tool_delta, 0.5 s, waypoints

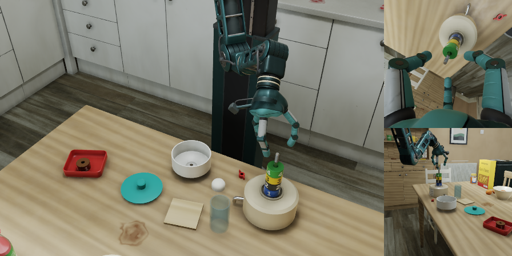R 210 751 859, 16 95 -28, 51 16 85, 75, tips 0 -46 153, 39 23 152, -40 23 153. Camera 1009, -1 63 78, 100 1 0

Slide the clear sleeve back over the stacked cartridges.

R553431518491515500500t500500500i500500500m500500500
